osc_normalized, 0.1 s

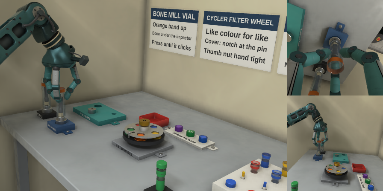R 462 -39 955, 0 0 -100, -86 51 0, 20, tips 0 -18 151, 16 9 151, -16 9 151. Camera -219 -657 1230, 86 43 -28, 46 -89 5

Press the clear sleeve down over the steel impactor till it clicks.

[-0.001, 0.000, -0.026, 0.000, 0.000, 0.000, 0.60, 0.000, 0.000, 0.000, 0.000, 0.000, 0.000, 0.000, 0.000, 0.000]
